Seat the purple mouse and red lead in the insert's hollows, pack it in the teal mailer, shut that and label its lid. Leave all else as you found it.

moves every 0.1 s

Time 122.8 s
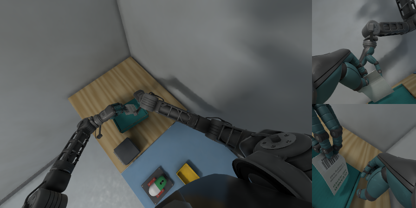C569 R474680321500600500445500583031t515524624i521570625m504571625r488571621e573642271 L453673309568557545452582469000t516459623i521449625m504448625r488454621e410620206

R482510489 L493518496
R482511489 L491517494
R483511488 L491517494
R484511489e490499504 L490517493
R486510491e494496511 L491517494
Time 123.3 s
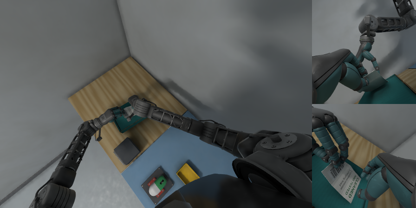C569 R465686315500600500445500583031t515524624i521570625m504571625r488571621e566643269 L449682306568557545452582469000t516459623i521449625m504448625r488454621e415623209

R490510495e496497509 L492517495
R493511495e496498505 L493518496
R494511495e497498504 L494518496
R496510497e499498506 L497511498i499510496m500505497r500501500
R499508500e500498507 Lr501503498
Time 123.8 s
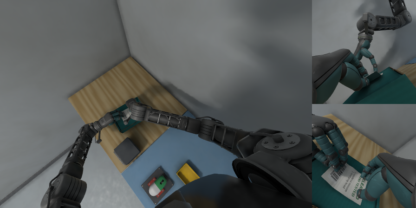C569 R461691313500600500445500583031t515524624i521570625m504571625r488571621e564642273 L445690304568557545452582469000t516460623i522449625m504448625r487452622e422625216

R500507500 L500502500
R500506500
R500505499
Lt501488496i498508497m500503499
Ri500502501
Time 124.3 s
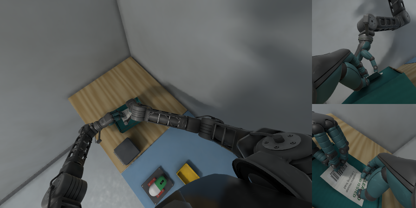C569 R461693313499600500445499583031t515524624i521569625m504571625r488571621e564641274 L445691304568557545452582469000t516460624i522449625m504449624r487452621e422625216

hold
Rt501499501i500503501 Lt501491497i499506497m500502499
Lt500497499i500502499m500501499r500501500
Lt500501500i501499500m500499500r500499500
Ri501504501 Lt500503500i501497500m500497500r500496500
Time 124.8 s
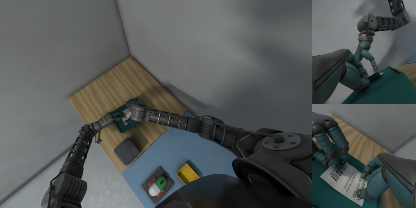C569 R461693313499600500445499583031t515523625i521569625m504571625r488571621e565641274 L445691304568557545452582469000t516461624i521449625m504448624r487452622e422625216

Lt500505500i500495500m500494500r500496500
Ri501505501 Lt499509500i500489500m500491500r501490500
Lt499509500m500492501r501492499
Lt498510500r500492500
Ri500505501 L499501499499499501500t498510501r499494500
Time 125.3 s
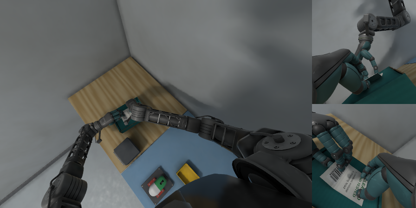C569 R461693313499600500445499583032t515523625i521569625m504571625r488571621e564641274 L446691304568557545452582469013t516466623i522438625m504439625r488442621e422625216

R501505498 L499501499497499504500t498510501
R501507498i500506501 L500500500494500508500t497510502
L501500500492500512500t497511502
L502500501490500514500t497511503
Rt500501499 L503500501490500515500t497511502
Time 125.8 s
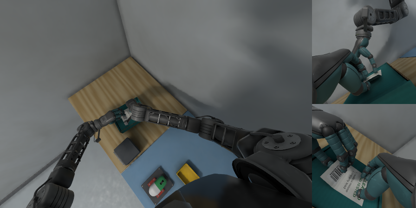C569 R461693313499600501445499583032t515523625i521569625m504571625r488571621e565641274 L446690305559571539441570460016t516469623i522437625m504438625r487438621e412621209

Ri501507501 L503500501490500515500t497511503
L503501501490500515500t496511502
L503501501491500514500
L502501500492500512500t497510502
L499502498494500509500t497509502
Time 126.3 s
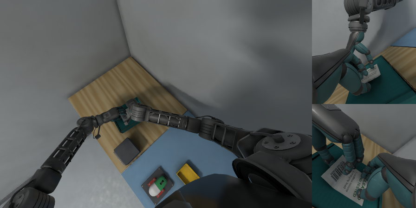C569 R461693313499600501445499583031t515524624i521570625m504571625r488571621e565642273 L447690305539588526427547451019t515472624i522437625m504438625r487437621e403611208

L494502495497500505500
Ri500507502m500499501 L490503492
R501506498 L487503490t498507501
Ri500508502 L488503490t499507501
Rm501500500 L492503493t500506501
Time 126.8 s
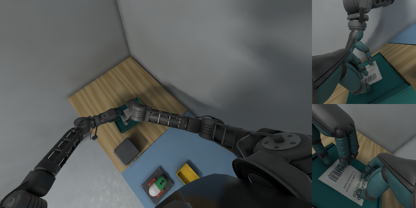C569 R461692313499600501445498583030t515524624i521569626m504570626r488571621e565641273 L443690302536590524425543450020t513473625i522437625m504438625r487437621e401609206

Ri501509501
hold
Lt501506500
Ri501509501 L497503496t501507500i499498500m500498500r500498500
Rm499500500 L487502489501500499500
L476500481502500497500t501507500m500498500
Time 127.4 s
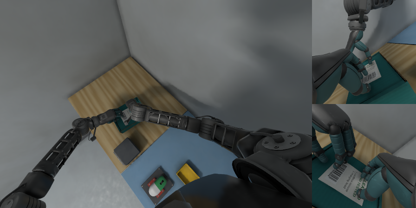C569 R461693313499600501445499583031t515524624i521570625m505570625r488571621e565642273 L441690301536590524425544450022t514473625i521436625m504437625r487436621e400609205

Ri501509501 L467499476503500495500t501506500
L465500475503501495500
L468507477503501495500t500501500
Rm500501500 L475513482503500496500t500494500
R497505497 L486522489t500493500
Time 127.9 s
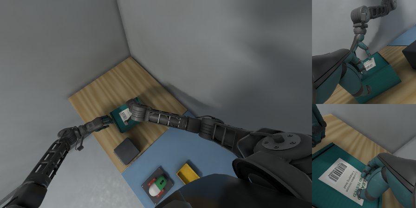C569 R461693313499600501445499583031t515524624i521570625m504570625r488571621e565641274 L425692290544585529429552453026t515477624i521435625m504436625r487436621e399611197

R492504494 L495525496t500494500
R487504490 L504521503
R484504488i500506501 L507512505500500500500
R483504486i500504501 L506506503
R483504486i500502501
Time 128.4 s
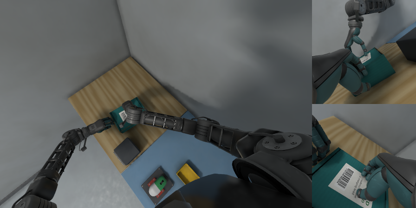C569 R455692309499600501445499584034t515524624i521576626m504571625r488571621e559642272 L426700291544585530430553453019t515471624i521435625m504437625r487436621e404616202

R484505486i501500501
R484505487i501498500 Lm500498501
R483505486i501497500 Lm500497501
R484505486i501496500
R485504486i501496500 Lm501496501
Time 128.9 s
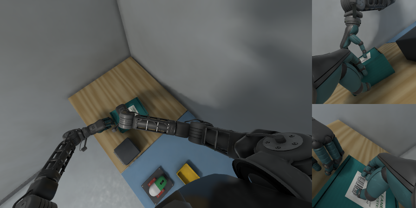C569 R446692304499600501445499584033t515524624i520574626m504571625r488571621e551641269 L426700291544585530430553453019t515471624i521435625m504438625r487436621e404617202

R486502487
R491494491i501498500e490497501
R498484496t500493501i501506500m500506500r500506500 L501498500t500506500i500494500m500489501r500493500
R505474504t500484500i500515499m500515500r500513500 L495487497t500515500i500485500m500485500r501488501
R510469507t500485500r500513500 L487474492m500483500r501488500
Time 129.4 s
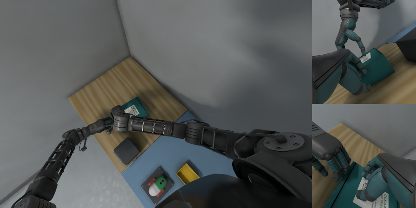C569 R443686301500600500445500584043t515518624i522577626m504577625r488577621e547640269 L426699290544585529429553453032t515476625i521430625m505428626r487430621e403615201

R514465509r500509500 L480466487r500490500
R516462510 L480463487m499497500r500495500
R516465511e511495519 L483467489m499502500
R512472509e509492524 L487473491
R507484506e505493517 L492484495m500502500
